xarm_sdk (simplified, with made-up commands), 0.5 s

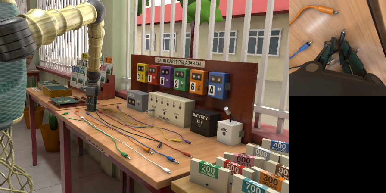R 748 222 20, -2 5 -100, 91 41 0, 23. Base. Camera -325 -1123 425, 76 63 -18, 64 -76 3
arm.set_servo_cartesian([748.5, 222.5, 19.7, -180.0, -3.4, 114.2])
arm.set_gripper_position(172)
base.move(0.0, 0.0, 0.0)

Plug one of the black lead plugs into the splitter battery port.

arm.set_servo_cartesian([748.2, 223.4, 17.2, -180.0, -3.4, 114.1])
arm.set_gripper_position(3)
base.move(0.1, 0.0, 0.0)
